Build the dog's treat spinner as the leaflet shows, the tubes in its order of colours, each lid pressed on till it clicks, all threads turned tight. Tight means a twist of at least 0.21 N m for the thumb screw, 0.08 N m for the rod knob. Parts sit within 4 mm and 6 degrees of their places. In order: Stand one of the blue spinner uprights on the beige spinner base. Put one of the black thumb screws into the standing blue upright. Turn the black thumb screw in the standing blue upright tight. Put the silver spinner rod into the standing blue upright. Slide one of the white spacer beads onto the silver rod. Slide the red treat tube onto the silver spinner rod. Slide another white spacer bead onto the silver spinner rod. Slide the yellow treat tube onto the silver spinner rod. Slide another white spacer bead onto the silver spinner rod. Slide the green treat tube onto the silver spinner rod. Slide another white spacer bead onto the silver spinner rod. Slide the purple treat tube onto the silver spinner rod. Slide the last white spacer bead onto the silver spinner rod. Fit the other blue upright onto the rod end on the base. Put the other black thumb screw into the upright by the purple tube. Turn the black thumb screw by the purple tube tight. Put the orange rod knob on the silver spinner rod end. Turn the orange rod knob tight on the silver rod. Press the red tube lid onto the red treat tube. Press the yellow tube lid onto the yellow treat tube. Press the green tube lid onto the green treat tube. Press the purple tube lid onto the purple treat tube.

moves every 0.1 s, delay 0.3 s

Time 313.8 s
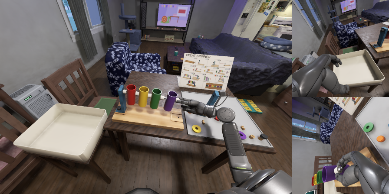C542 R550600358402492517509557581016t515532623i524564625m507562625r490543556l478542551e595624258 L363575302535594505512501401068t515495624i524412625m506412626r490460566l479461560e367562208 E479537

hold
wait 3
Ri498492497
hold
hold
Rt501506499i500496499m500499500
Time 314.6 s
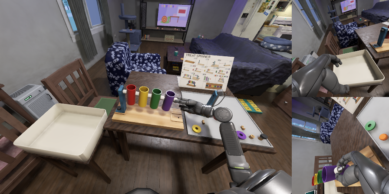C542 R547600359402492517509557581016t515532624i524564625m507562625r490543556l478542551e594624259 L363575302535594505512501401068t515495624i524412625m506412626r490460566l479461560e366562208 E479537

Rt500501500i501500500m500501500
Rt500499500i500501500
Rt500499500i500502500m500502500
Rt500498500i500502500m500503500
Rt500498499i500503500m500503500
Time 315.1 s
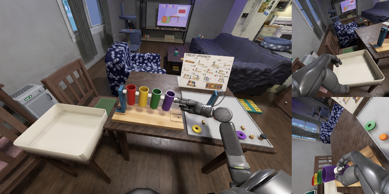C542 R547600358402492517509557581018t515531624i524565625m507563625r490543556l478542551e594624259 L363575302535594505512501401068t515495624i524412625m506412626r490460566l479461560e366562208 E479537

Rt500498500m500503500
Rt500497500m500503500r500500503l501498502
Rr500499504l501497503
Rr500498507l500498505
Rt500498500r500499504
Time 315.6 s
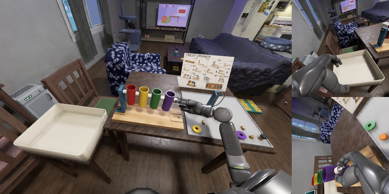C542 R547600358402492517509557581024t515528624i524568625m507567625r490543556l478542551e594624259 L363575302535594505512501401068t515495624i524412625m506412626r490460566l479461560e367562208 E479537

Rm500501501r500500504l500500502
Rr500500502l501500502
R502499500t500496500i500504500m500504500r500500502
R513499499502498497500t500491501i500510501m500509500r500500502l501500502
R526500498505495494500t500486501i500514501m500514500l500500502
R538501497508491491500t501484500i500516500m500516500r500499501
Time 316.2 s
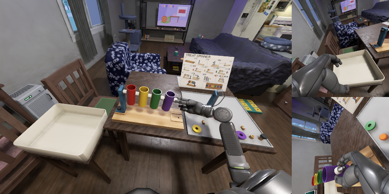C542 R547600358402492517509557581029t515525624i524569625m507569625r490541564l478539557e594624259 L363575302535594505512501401068t515495624i524412625m506412626r490460566l479461560e367562208 E479537

R544500497510489489500r500499501
R539496498511488488500
R528492499511488488500t500498500
R514488500511488488500
R504484502511488488500
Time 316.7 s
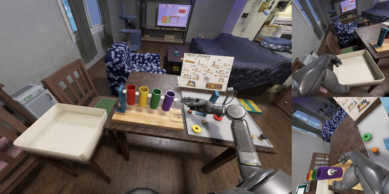C542 R562601357400504504506547588066t515507624i524588625m507588625r490540566l478539559e601620260 L363575302535594505512501401068t515495624i524412625m506412626r490460566l479461560e366562208 E479537

R496481503511488487500
R490479504511489487500
R484478504511489488500
R480477505511488488500
R478475505511488488500
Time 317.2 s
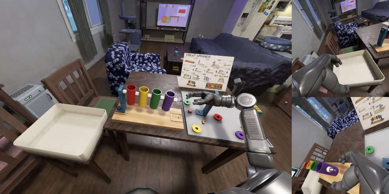C542 R567595357404526487495529595068t515505624i524589625m507589625r490540566l478539560e608612268 L363575302535594505512501401068t515495624i524412625m506412626r490460566l479461560e366562208 E479537

R478474505510489488500
R477475504510489488500
R477476503511488488500
R476478501511488488500
R476480498511489488500
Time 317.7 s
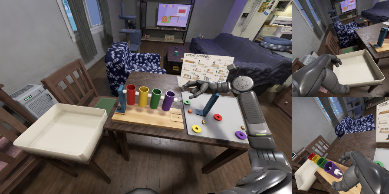C542 R557584359416549476480514597068t515505624i524589625m507589625r490540566l478539560e612601280 L363575302534594505512501401068t515495624i524412625m506412626r490460566l479461560e366562208 E479537

R476482496511489488500
R477484494511489488500
R477487491511489488500
R476489488511489488500
R476492485511488488500
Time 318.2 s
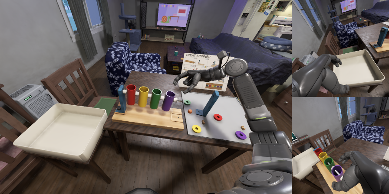C542 R546575358435570471462503593068t515505624i524589625m507589625r490540566l478539560e614589291 L363575302534594505512501401068t515495624i524412625m506412626r490460566l479461560e366562208 E479537

R476494484511488488500
R476496481511488489500
R476498479511488488500
R476500477511489488500
R476501476511489488500
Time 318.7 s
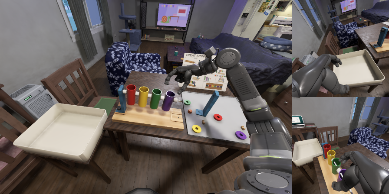C542 R535572352457587475444496583068t515505624i524589625m507589625r490540566l478539560e612581299 L363575302535594505512501401068t515495624i524412625m506412626r490460566l479461560e366562208 E479537

R476501476511488488500
R476501476511488488500
R476501476510488488500
R476502476510488489500
R480501479509490490500
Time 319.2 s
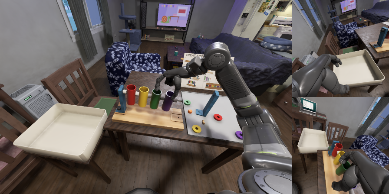C542 R524573341481597486428496569068t515505624i524589625m507589625r490540566l478539560e606579307 L363575302535594505512501401068t515495624i524412625m506412626r490460566l479461560e367562208 E479537

R485501483507492492500
R492500490504496496500
hold
hold
R501499500500500500500
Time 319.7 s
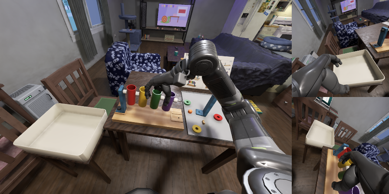C542 R514574332499600499417500556068t515505624i524589625m507589625r490540566l478539560e595577316 L363575302535594505512501401068t515495624i524412625m506412626r490460566l479461560e367562208 E479537

R501499500
hold
Rt500499500i499501500m499499500
Rt500496501i498505501m499488498
Rt500490500i495511500m498466481
